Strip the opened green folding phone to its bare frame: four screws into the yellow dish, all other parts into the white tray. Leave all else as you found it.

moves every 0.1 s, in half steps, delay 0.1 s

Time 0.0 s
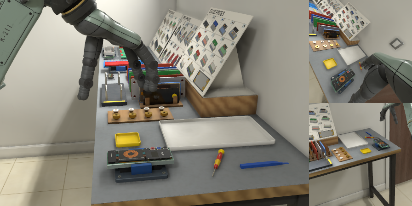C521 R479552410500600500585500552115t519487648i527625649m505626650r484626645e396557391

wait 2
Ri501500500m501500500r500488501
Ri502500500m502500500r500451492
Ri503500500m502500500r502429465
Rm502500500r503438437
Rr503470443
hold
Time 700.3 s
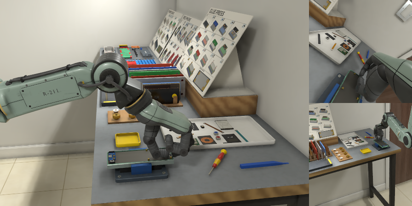C521 R509601420504600500599496514000t522546628i525570631m508552580r487549572e392556407

Rm500501497r500501497
hold
Rm500502498r500501498
Rr500501499
hold
R498500500500500494500
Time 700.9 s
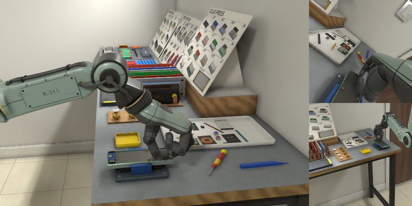C521 R509601420504600500599496514000t522546628i525570631m508554575r487551568e392556407

R496498500502500490500
R496498500502500488500t501503499i501494497
R496500500502500488500
R498500500500500492500i500497499m500499501r500500501
hold
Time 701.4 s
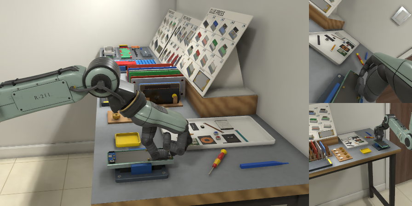C521 R508600420512599502598487514000t523545628i525567630m508554575r487551567e387557407

Rt500504498
Ri501496498r500500499
hold
hold
hold
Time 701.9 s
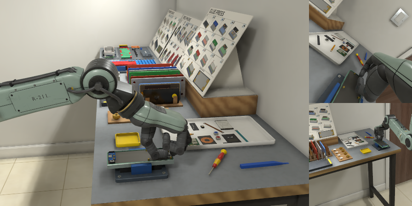C521 R508600420514599502598486514000t522545628i525568631m508553576r487551568e386557407

hold
hold
R502502500
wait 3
R500498500
R500492500
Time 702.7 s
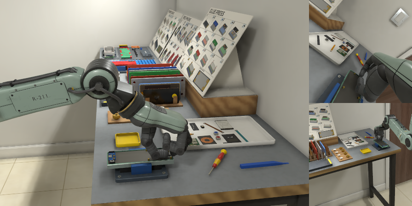C521 R508601420514599502598486514000t522545628i525567630m508553576r487551567e386557407

R502478500500500508500
R502470500498500514500
R502478500498500510500
hold
hold
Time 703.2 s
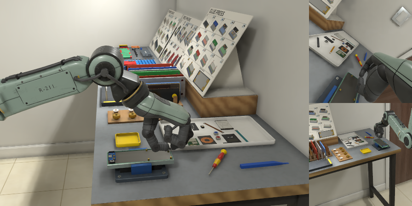C521 R508596420507600501599493514000t522545628i525567631m508553576r487551567e391557407

hold
hold
R511494522
R522490549t501504498i500497499m500501499
R532490573500500502500
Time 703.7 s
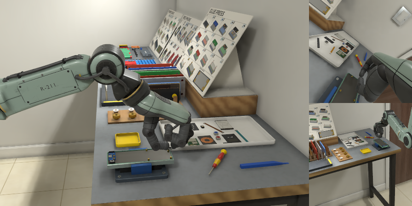C521 R509595422507600501599493514000t522545628i525567631m508553576r487551567e392556407

R537496589
R545500602
R546506608500502500500
R546508612
R546508612
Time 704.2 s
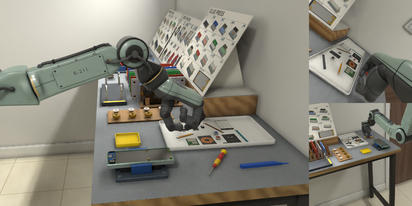C521 R520595447505600500599495513000t522546628i524568631m508554575r487551567e406552415

R546508612502500500500
R544510608
R539518591500500500500
R532528571
R522538551
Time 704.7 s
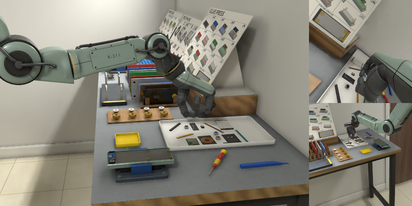C521 R532598476504600500599496513000t522546628i524568631m508554575r487551567e423541431

R513542534
R507536516
R502524504
R500512498t500501500i500499500
R500504498t500499500i500501500
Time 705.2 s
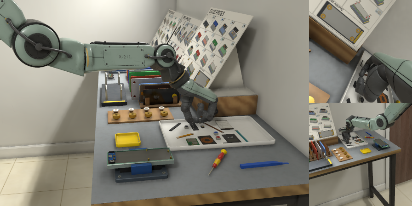C521 R536608485504600500599496513000t522546628i524568631m508554575r487551567e429534437

hold
Rt500498500i500502500
Rt500496500i500504500m500499505r500498504
Rt500495500i499505499m500498509r500497507
Rm500499510r500498509
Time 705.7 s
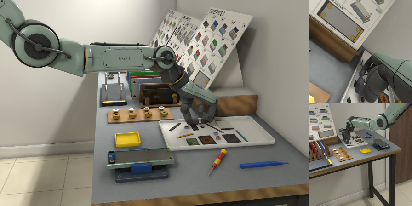C521 R536608485505600500599495513000t522544628i524570631m508554576r487551568e429534437

Rm500499508r500499507
Rm500500506r500500505
Rm500500503r500500503
Rm500500502r500500502
hold
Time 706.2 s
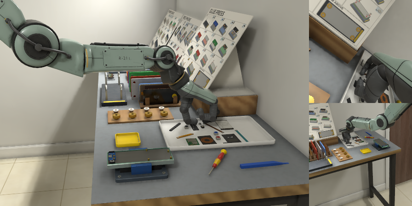C521 R536608484505600500599495513005t522540628i524574630m508552589r487548579e429534437

Rr500500501
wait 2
R498480498t500497500i500502500
R494462494
R481454479500502502500
R465456463
R454462452500500502500
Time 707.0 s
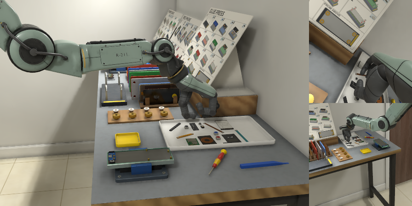C521 R534601482504600500599496512008t522537628i524576630m508552589r487548580e426538434

R440476438500498504500
R430488426
R423496419498500506500
R419500413498500506500
R417500413500498506500
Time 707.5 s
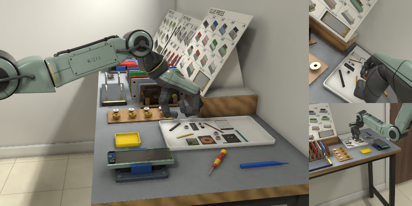C521 R517595465502600500599498513008t522537628i524576630m508552589r487548580e408550422

R417500411
R417500413498500506500
R417502413498500506500
R417502413498500506500
R421502415498500506500
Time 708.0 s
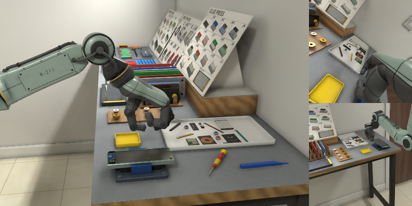C521 R494594441499600500599501514008t522537628i524576630m508552589r487548580e384558410

R430506426
R442514438500500506500
R456520453
R469522467498500504500
R485514483
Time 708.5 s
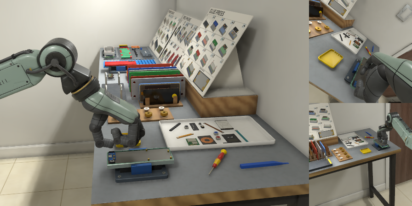C521 R476597422496600500599504514008t522537628i524576630m508552589r487548580e366559405

hold
hold
R500508500
R498516500
R498516500
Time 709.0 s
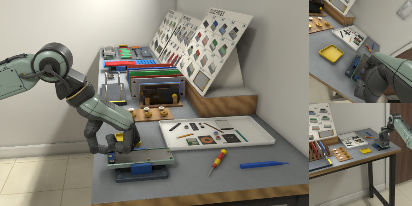C521 R474599420495600499599505514008t522537628i524576630m508552589r487548580e364558405

R500510500
Rt500500501
R500504500i499501501
hold
Ri499502502
Rt500499501
hold
Rt500501501i500500501
Rt500504500i500496500
hold
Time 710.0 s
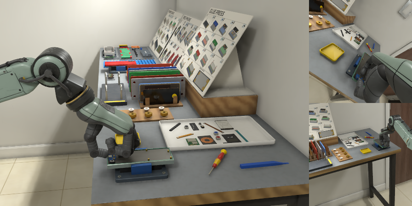C521 R474601420495600499599505514008t522537629i524575630m508552589r487548580e363558405

Ri500495500
Rt500498500i500496500
Ri500496500
Rt500499500i500500501
Rt500502499i500499499m500500499r500500499
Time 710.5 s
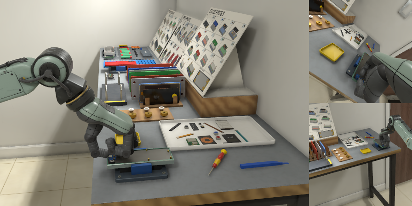C521 R474601420495600499599505514004t522538628i524570630m508552589r487548580e363558405

Rt500505499i500498499m500500496r500500496
hold
Ri501496499m500500496r500500496
R500502500m500500496r500500497
R500498500m500500496r500500497
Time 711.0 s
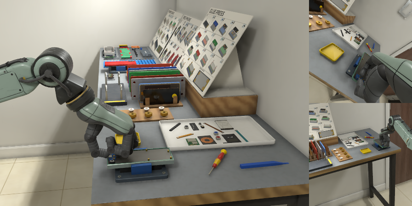C521 R474601420495600499599505514003t522539628i524570630m508552585r487549576e363558405

R500494500t500505498m500500496r500500497
R500488500500498500500m500500496r500501497
R498478500i501495498m500500496r500501497
R498472500
R500482500t501505498m500501497r500501497
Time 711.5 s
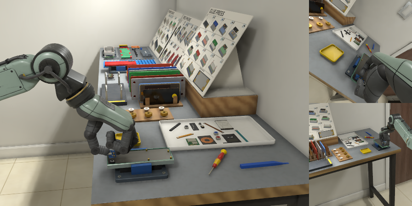C521 R474598420495600499599505515003t522539629i525570631m508552579r487549571e364558405

hold
R500500500
Rm500501499r500502499
hold
hold
R519496517
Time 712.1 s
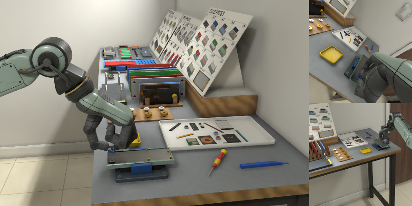C521 R474596420495600499599505515004t522539629i525569631m508554576r487552568e365558405

R543490533
R562488548
R576492557500502500500
R586498565
R592504571
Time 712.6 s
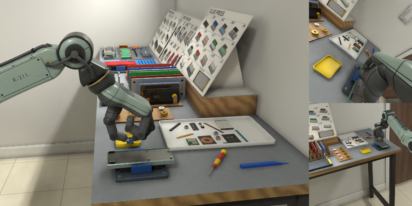C521 R486594430494600499599506514004t522539629i525569631m508554575r487552568e379558407

R596506575
R596506575
R596506573
R594506571
R590506569502502498500
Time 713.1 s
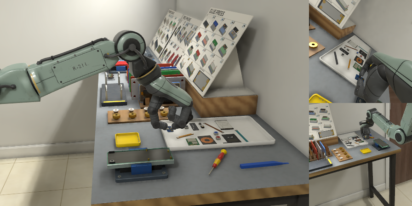C521 R512596450494600499599507514004t522539629i525569631m508554575r487552568e406552417

R584506565
R574512558
R562522548500500496500
R547534536
R535542525
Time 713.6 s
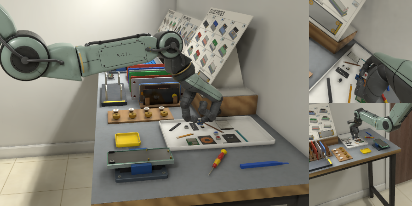C521 R534599467493600499599507513004t522539629i525569631m508554575r487552568e428538428

R522540515
R510530506t502505498
R500520500t501502499i500498499
R498508498t499500500i500501500
Rt499499500
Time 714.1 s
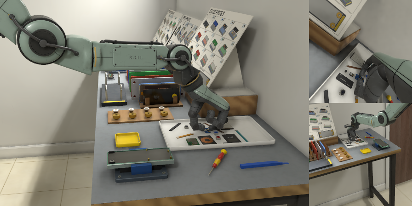C521 R540608471494600499599506513004t523539629i525569631m508554575r487552568e435531432

hold
Rt500497500i499504500m500499503r500499502
Rt501495500i499507500m500498508r500497507
Ri499507500m500498509r500497508
Rt500498500m500499509r500498508
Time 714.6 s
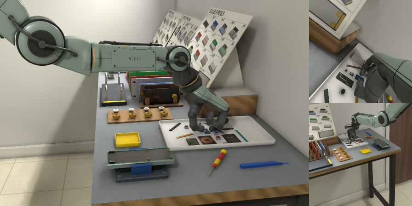C521 R539608471495600499599505513008t522536629i524573631m508553579r487551570e435532432

Ri499502500m500500506r500499505
Rt500501500m500501504r500500504
Rm500501503r500500502
hold
hold
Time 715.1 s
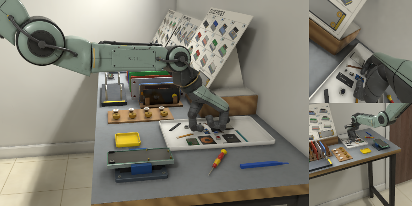C521 R539608471495600499599505513011t522535629i523578631m508553589r487549579e435532432

R500482500
R500468500
R500476500
hold
R500500500
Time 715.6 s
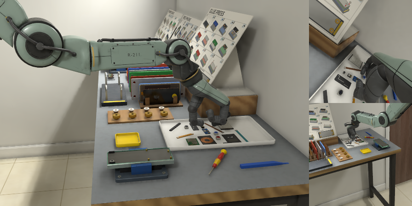C521 R539604471495600499599505513012t522535629i523578631m508553590r487549579e434533431

hold
hold
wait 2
R500498500
hold
hold
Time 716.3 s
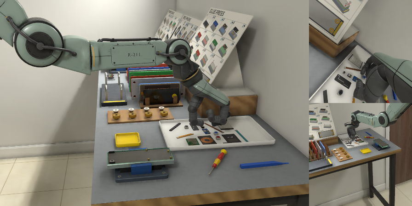C521 R539603471495600499599505513012t522535629i523578631m508553590r487549579e434533431

hold
R496482498t500503500i500496500
R490466494t500505500i501495500
R475466477i501495500
R459474463500500500500
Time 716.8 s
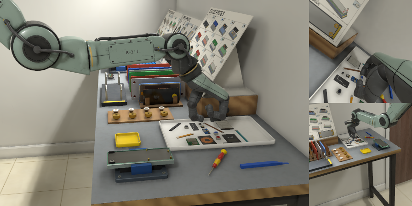C521 R538599470495600499599505513006t522538629i524574631m508553590r487549579e432534430

R446480452500500498500
R434488442500500498500t500501500
R424496435t500499499i500497499m500500499
R418500429500500500500t500498500i499500500m499500500
R414500425500498498500t500501500
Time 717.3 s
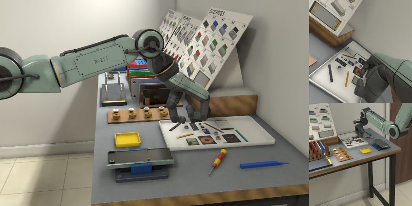C521 R521594455498600500599502513003t522540628i524571630m508553589r487549579e414548421

R412500423500498498500t500501500i500501500
R412500423
R414500423500500500500
R414502425500500498500
R412502425
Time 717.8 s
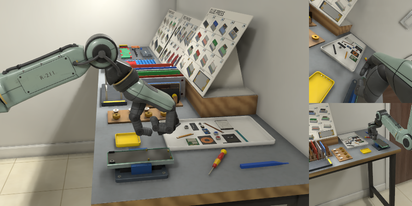C521 R497594434501600500599499514003t522540628i524572630m507553590r487549579e388557410

R416502427500498500500
R428506436
R440514448498500500500
R455520461498500498500
R469522473
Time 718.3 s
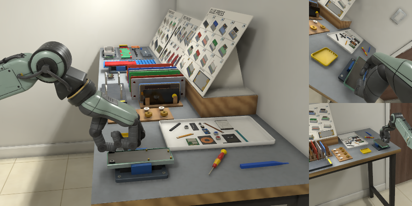C521 R477596417503600501599497514003t522540628i524572630m507553590r487549579e364558406

R484512485
hold
R500500500
hold
hold
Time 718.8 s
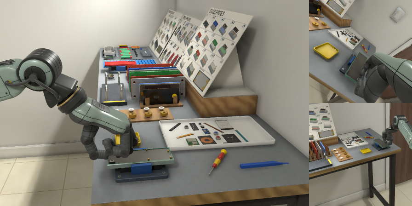C521 R474598414503600500599497515003t522540628i524572630m507553590r487549579e359558406

R500508500
R500514500
R500514500
R500510500
hold
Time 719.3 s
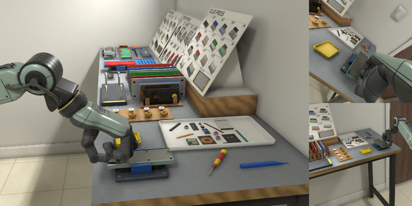C521 R474601414503600500599497515003t522540628i524572630m507553590r487549579e359558406

hold
Rt500500501
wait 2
Rt500503500i500497500
Rt500504500i501495500
Rt500504500
Rt500504500i501495500
Ri500495500
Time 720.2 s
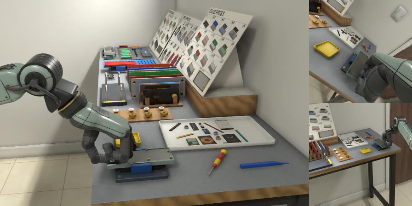C521 R474601414503600500599497515000t522544628i525568631m507553590r487549579e358558406

Rt500503500i499500500
Rt500500499i500498498m500500499
Rt501503498i501496497m501500496r500500497
hold
Ri501495498m500500496r500500496
R500500500m500500496r500500497
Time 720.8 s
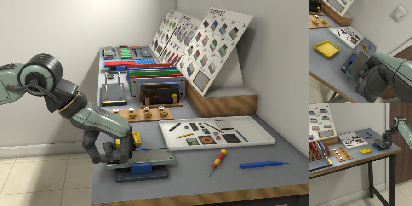C521 R474601414503600500599497515000t522545628i525567631m508553586r487549577e359558406

R500496500m500500496r500500497
R500484500t500504498m500500496r500500497
R500470500m500500496r500501497
R500472500
R500486500m500500497r500501497
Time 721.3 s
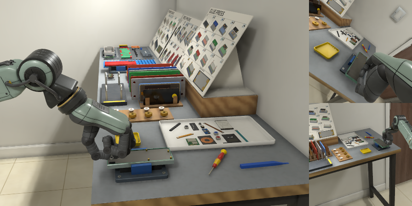C521 R474597414503600500599497515000t522544628i525567631m508553581r487549572e359558406

Rm500500497r500501497
hold
Rm500501498r500501498
R510496510
R525490529
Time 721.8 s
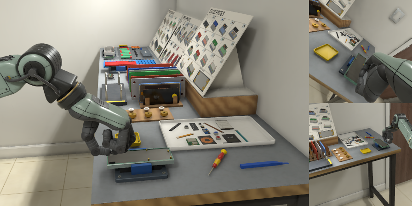C521 R474596414503600500599497515000t522544628i525567631m508553576r487551569e359558406

R542490549
R558494568500502500500
R569498580
R575504589
R579508593
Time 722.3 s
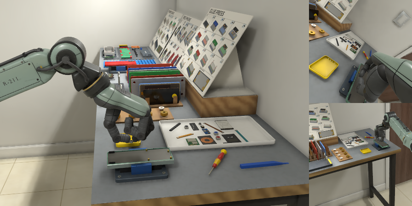C521 R487594429503600500599497514000t522544628i525567631m508554576r487551568e374559406

R579508593502500498500
R579508593
R577508593502502498500
R571512584
R560522570
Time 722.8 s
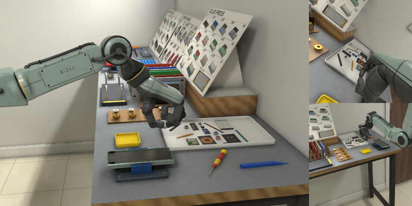C521 R509596455503600500599497513000t522544628i525567631m508554576r487551568e398554416

R544532551
R531542537
R519542521
R508532508
R500520500t500502499i500498499
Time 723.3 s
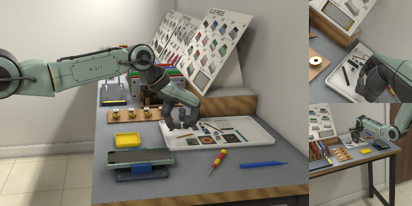C521 R520605468503600500599497513000t522544628i525567631m508554576r487551568e411549424

Rt500501500i500499500
Rt500499500i500501500
hold
Rt500498500i500502500
Rt500496500i499505500m500499505r500499504
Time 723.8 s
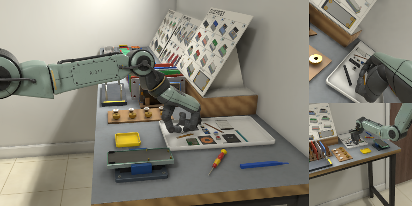C521 R521608468504600501599496513000t522544629i525567631m508554576r487551568e411549424

Rt500495500i499506500m500499507r500499506
R500500500m500500507r500499506
Rt500498500m500500507r500499507
Rm500500506r500499506
Rm500500503r500499505
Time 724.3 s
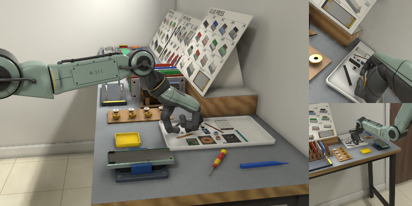C521 R521608468504600501599496513005t522539628i524573631m508553584r487550575e411549424

Rm500500503
hold
hold
R498480500
R494458498t500499500i500502499m500500501
R478446489t500495500i499505499
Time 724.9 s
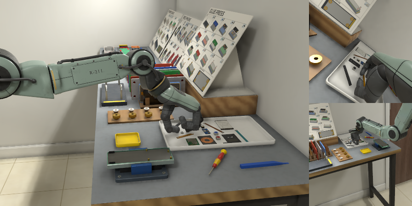C521 R520606468504600501599496512006t522539629i524574631m508553589r487549580e411549424

R461442481t500492501i499508500
R449436476t500489501i498510500
R445436476t500489501i499511500
R453446480t499489504i498511504
R462456485t496489510i497511510
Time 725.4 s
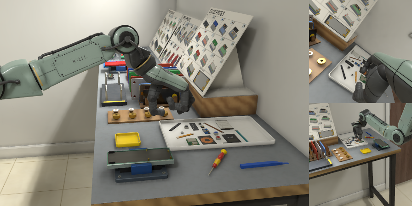C521 R510589464504600501599495513022t522528629i522585630m508553590r487549580e402553420

R480476491t496489514i498509514
R494494496t499491514i499507514
Rt503491509i500510509
Rt503489505
Rt501489502i500512501
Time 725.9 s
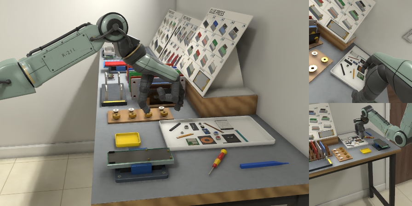C521 R505584461504600501599496513047t519511647i520601649m508553590r487549580e399554418

Rt502489501i500512501
Rt502487500i500512500
Rt499488499i500511499
Rt497490498i500508498
hold
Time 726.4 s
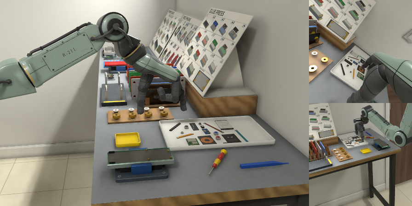C521 R505584461504600501599496513075t522492649i519620650m508553590r487549580e399554419

hold
hold
Rt500499500
hold
hold
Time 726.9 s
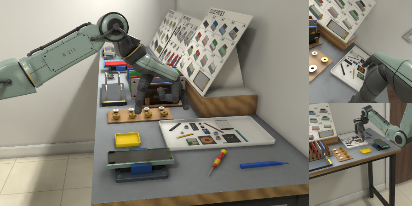C521 R505584461504600501599496513083t519487647i519625648m508553590r487549580e399554419

hold
hold
hold
hold
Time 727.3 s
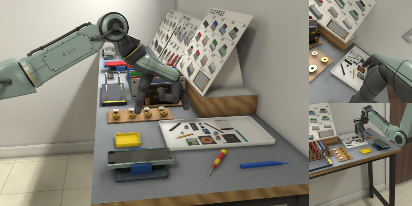C521 R505584461504600501599496513083t519487647i519625648m508553590r487549580e399554419

hold
hold
hold
hold
hold
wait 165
done
